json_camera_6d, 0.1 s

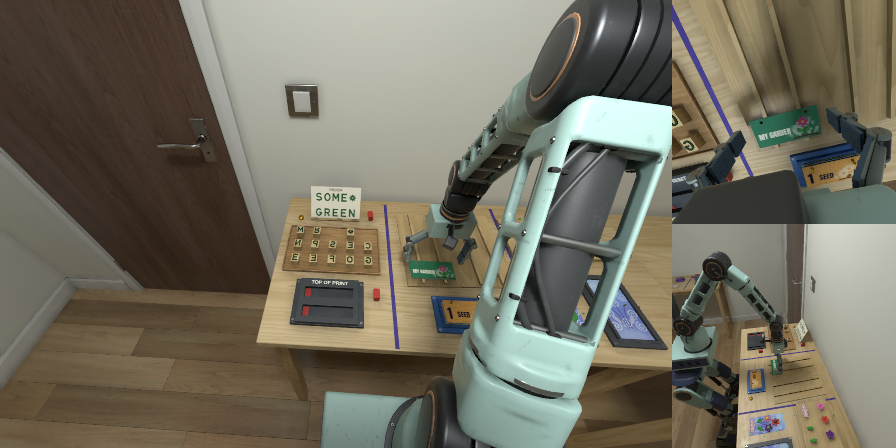R 268 98 771, 0 68 74, 100 4 -3, 132. Base. Camera 681, 0 -67 -74
{"arm": {"position": [0.268, 0.098, 0.771], "rotation": [0.052, -0.734, 0.677, 0.999, 0.039, -0.034], "gripper": 0.132}, "base": [0.000, 0.000, 0.000]}

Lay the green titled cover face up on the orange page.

{"arm": {"position": [0.268, 0.099, 0.772], "rotation": [0.051, -0.737, 0.674, 0.999, 0.040, -0.032], "gripper": 0.132}, "base": [0.000, 0.000, 0.000]}
